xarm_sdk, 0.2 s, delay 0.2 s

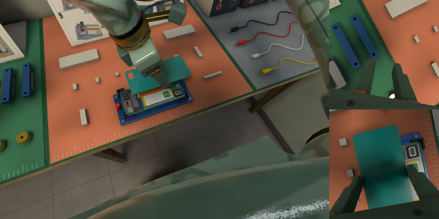R 443 -94 65, 0 -34 -94, -100 0 0, 75. L 506 263 115, 32 -27 -91, -65 -76 0, 29. Base. Camera 208 -21 365, 38 -15 -91, -36 -93 0
right.set_servo_cartesian([442.7, -93.7, 65.2, 179.8, -19.8, -89.9])
right.set_gripper_position(581)
left.set_servo_cartesian([505.6, 263.3, 115.4, -179.9, -24.9, -40.3])
left.set_gripper_position(222)
base.move(0.0, 0.0, 0.0)

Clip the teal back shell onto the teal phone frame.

right.set_servo_cartesian([402.3, -64.4, 57.1, 179.3, -19.5, -89.8])
right.set_gripper_position(548)
left.set_servo_cartesian([505.5, 263.2, 115.6, -179.9, -24.9, -40.3])
base.move(0.0, -0.1, 0.0)
